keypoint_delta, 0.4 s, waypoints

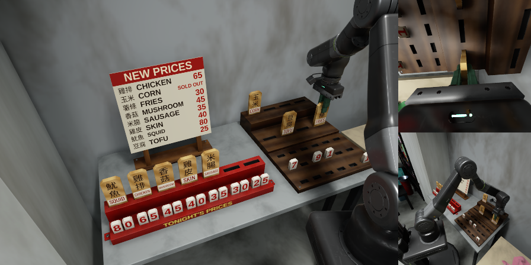R 480 604 914, 0 100 -1, -33 1 94, 11. Base. Camera 685, -3 61 79, 100 5 0

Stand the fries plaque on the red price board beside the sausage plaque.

R489436491495501512502500491 B499500500
